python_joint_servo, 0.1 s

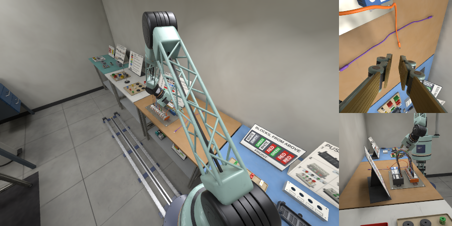R joints -3 56 97 -43 63 42, 729 -171 145, -34 -63 -70, 2 -75 66, 19. Torso joints 228. Base. Head -20 44. Camera 57 182 861, 67 -25 -70, -34 -94 0
arm.servo_j([-0.051, 0.979, 1.698, -0.758, 1.097, 0.739])
arm.gripper.move(0.019)
torso.move(0.228)
base.move(0.000, 0.000, 0.000)
head.move(-0.351, 0.769)

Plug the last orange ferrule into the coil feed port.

arm.servo_j([0.018, 1.034, 1.592, -0.679, 1.206, 0.402])
